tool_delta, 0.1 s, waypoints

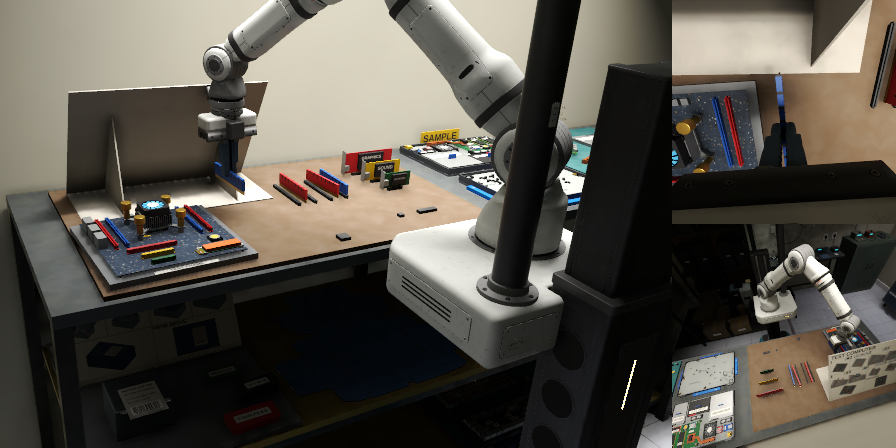R -197 464 1351, 2 100 2, 82 -3 57, 5. Base. Camera 1430, 2 39 92, 100 -6 0

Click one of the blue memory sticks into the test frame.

R477329473499500498495 B500500500
